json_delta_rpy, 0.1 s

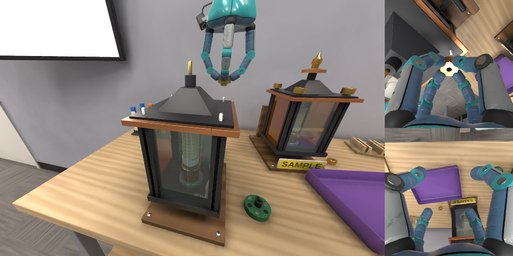R 275 -327 1096, 1 -1 -100, 76 65 0, 78, tips 0 -46 123, 45 0 123, 0 46 123, -46 0 123. L 456 1 1064, -1 1 -100, 100 -5 -1, 17, tips 0 15 122, 14 0 122, 0 -15 122, -16 0 122. Base. Head 10 24. Camera 168 16 1072, 90 16 -41, 18 -98 0

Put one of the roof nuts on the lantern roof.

{"left": {"position": {"x": 0.4, "y": 0.1, "z": -0.5}, "rotation": {"roll": 0.1, "pitch": -0.3, "yaw": -0.1}, "grip": 0.02}}
